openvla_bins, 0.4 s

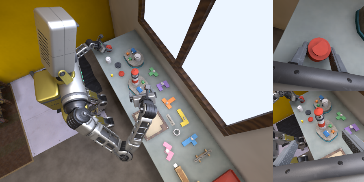R 24 4 880, -15 -41 90, 98 -19 8, 110. L -251 -390 1401, 56 -8 83, 57 76 -31, 50. Base. Camera 1175, 0 -38 -92

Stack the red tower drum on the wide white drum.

128 128 128 128 128 128 255 143 121 91 128 134 143 102 128 128 128
